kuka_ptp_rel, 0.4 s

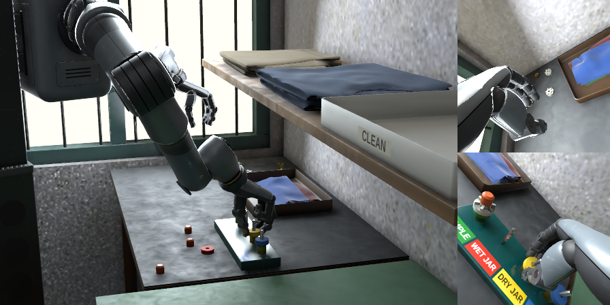R joints -17 77 -44 119 -13 -35 89, 375 -320 54, 2 0 -100, 100 -1 2, 18, tips 18 26 124, 25 60 124, 6 62 123, -14 43 56. L joints 14 60 -40 124 21 -62 56, 531 212 190, 5 -1 -100, -100 8 -5, 35, tips 17 -21 124, 26 -72 125, 6 -73 124, -15 -73 121. Torso joints 722. Base. Camera -443 -1588 633, 49 83 -26, 86 -51 -1

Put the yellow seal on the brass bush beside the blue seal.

R: PTP_REL {A1 -0.02, A2 -0.46, A3 -0.05, A4 -0.65, A5 -0.27, A6 0.37, A7 -0.03}
R: GRIP(3.5)
L: PTP_REL {A1 0.13, A2 -0.09, A3 -0.07, A4 -0.04, A5 0.00, A6 -0.12, A7 -0.01}
L: GRIP(35.3)
